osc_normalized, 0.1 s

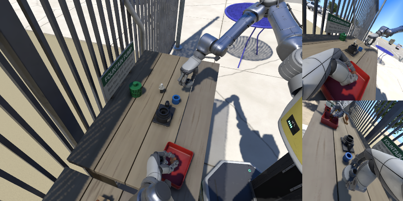R 470 -403 78, 0 0 -100, 79 62 0, 50, tips 13 16 134, 26 83 135, 7 83 136, -11 46 60. L 548 58 69, -72 -45 -53, -53 85 0, 3, tips 16 -37 134, 17 -63 135, 7 -49 68, -11 -46 60. Camera 604 348 729, 7 -67 -74, -100 -9 -1

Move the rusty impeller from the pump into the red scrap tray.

[0.000, 0.000, 0.000, 0.000, 0.000, 0.000, 0.32, 0.000, 0.000, 0.000, 0.000, 0.000, 0.000, 0.000, 0.000, 0.000, 0.000, 0.000, 0.000, 0.000, 0.000, 0.000, 0.000, 0.000, 0.000, 0.93, -0.001, 0.006, 0.000, -0.002, -0.006, 0.001, 0.000, 0.000, 0.000, 0.000, 0.000, 0.000]
